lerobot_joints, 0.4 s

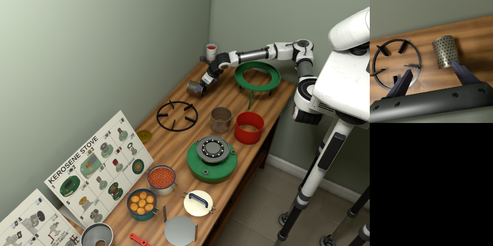R joints 73 94 -97 111 73 -57 41, 795 -135 920, 50 4 -87, 6 -100 -1, 92. Torso joints 663. Base. Camera 179 1006 2042, 36 -57 -74, -85 -53 -1
{"j1.pos": 72.7, "j2.pos": 94.5, "j3.pos": -97.4, "j4.pos": 110.6, "j5.pos": 72.7, "j6.pos": -57.2, "j7.pos": 41.0, "grip.pos": 83, "t1.pos": 662.6, "forward.pos": 0.0, "left.pos": 0.0, "turn_left.pos": 0.0}

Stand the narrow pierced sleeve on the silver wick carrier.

{"j1.pos": 72.3, "j2.pos": 91.8, "j3.pos": -99.0, "j4.pos": 100.2, "j5.pos": 75.9, "j6.pos": -51.1, "j7.pos": 27.3, "grip.pos": 83, "t1.pos": 659.9, "forward.pos": 0.0, "left.pos": 0.0, "turn_left.pos": 0.0}
